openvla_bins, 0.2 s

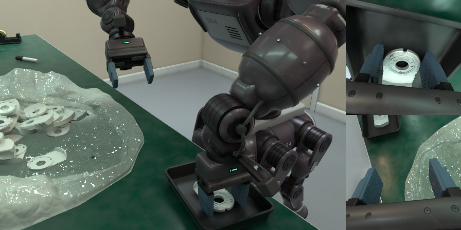R -97 -90 791, 28 87 -40, -94 16 -31, 76. L 95 162 621, 1 90 43, -92 18 -35, 60. Camera 1188, -1 -90 -43

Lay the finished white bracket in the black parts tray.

128 128 128 128 128 128 206 127 130 129 128 130 128 203
